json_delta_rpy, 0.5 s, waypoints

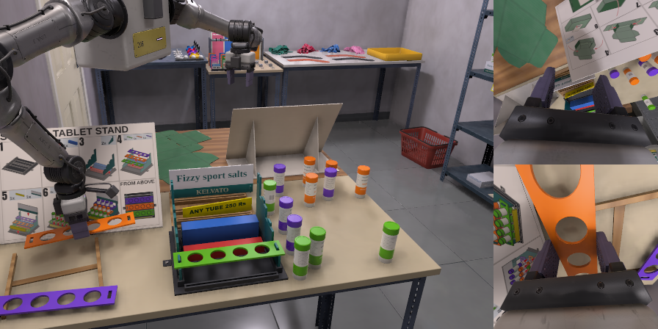R 81 -440 78, 6 3 -100, 59 -81 1, 58. L 329 188 349, 0 0 -100, 99 -13 0, 60. Base. Camera 752 -1194 695, -25 87 -42, 96 28 2

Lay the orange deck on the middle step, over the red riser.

{"right": {"position": {"x": 105.5, "y": 25.9, "z": 139.1}, "rotation": {"roll": -0.5, "pitch": 0.7, "yaw": -2.0}, "grip": 0.53}, "left": {"position": {"x": 0.1, "y": 0.0, "z": 0.1}}, "base": {"forward": 0.0, "left": -0.1, "turn_left": 0.0}}
